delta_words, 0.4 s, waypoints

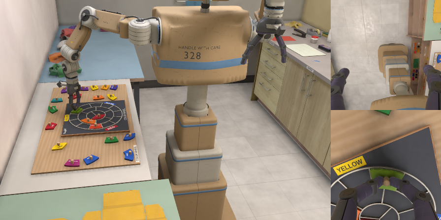R -453 847 1515, 1 100 0, 24 0 97, 6, tips 0 -11 145, 0 12 146. L 352 389 1063, 0 100 0, -99 0 -17, 126, tips 0 75 146, 0 -74 147. Base. Camera 897, 1 49 87, 100 -3 0

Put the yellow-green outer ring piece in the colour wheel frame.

R down 4 away 1 tipaway 0 close 6t500499500i500499500 L right 0 tipaway 0 B500500500
